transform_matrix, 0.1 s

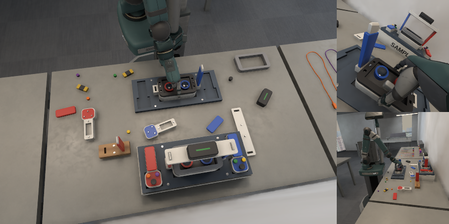R 0 410 63, -18 3 -98, 15 99 0, 63, tips 15 -5 124, 15 101 125, 6 45 63. Base. Camera 197 823 826, -15 -36 -92, -95 32 3
matrix: -0.971 0.153 -0.183 0.000 0.150 0.988 0.030 0.410 0.185 0.002 -0.983 0.063; gripper: 0.063; thumb: 0.015 -0.005 0.124; index: 0.015 0.101 0.125; middle: 0.006 0.045 0.063
base: 0.000 0.000 0.000

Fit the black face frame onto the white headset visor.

matrix: -0.971 0.152 -0.183 0.000 0.150 0.988 0.029 0.410 0.185 0.001 -0.983 0.070; gripper: 0.068; thumb: 0.015 -0.011 0.124; index: 0.015 0.106 0.124; middle: 0.006 0.044 0.066
